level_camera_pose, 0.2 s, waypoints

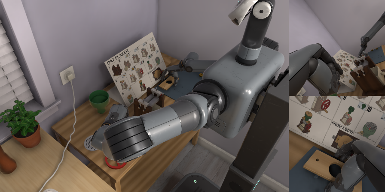R 159 1061 1234, -16 97 -20, -78 0 63, 76, tips 16 0 124, 28 93 125, 6 93 125, -13 40 67. L -82 830 739, 17 77 62, -19 64 -74, 0, tips 23 -44 80, 24 -48 124, 6 -44 75, -13 -40 67. Base. Camera 1090, 0 69 72, 100 0 0
R540765559484597480422500563076t500500500i500500500m500500500r500500500 L479708435517577562481564426000t500500500i500500500m500500500r500500500 B500500500

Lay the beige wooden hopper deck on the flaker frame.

R540765559484597480423500563071t500505500i500497500m500495500r500501499 Lt500499500i500501500m500501500r500501499
